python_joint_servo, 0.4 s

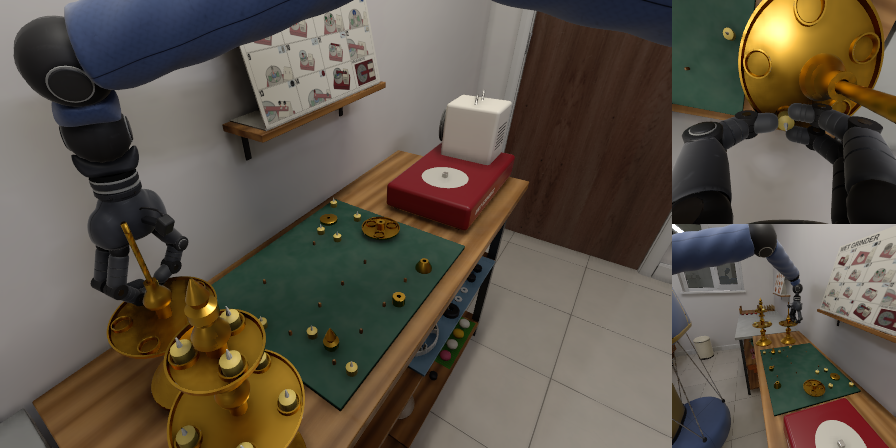R joints 105 11 -117 70 -68 23 55, 934 -5 955, 1 6 -100, -10 99 6, 9, tips 0 -18 159, 15 14 160, -15 13 160. Torso joints 685. Base. Camera 421 186 1373, 47 -67 -57, -84 -55 -5
arm.servo_j([1.834, 0.194, -2.045, 1.230, -1.193, 0.399, 0.958])
arm.gripper.move(0.009)
arm.move_thumb(0.000, -0.018, 0.159)
arm.move_index(0.015, 0.014, 0.160)
arm.move_middle(-0.015, 0.013, 0.160)
torso.move(0.685)
base.move(0.000, 0.000, 0.000)

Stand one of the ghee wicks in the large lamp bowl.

arm.servo_j([1.834, 0.195, -2.044, 1.232, -1.192, 0.398, 0.958])
arm.move_thumb(0.000, -0.019, 0.159)
arm.move_index(0.015, 0.015, 0.160)
arm.move_middle(-0.015, 0.014, 0.160)
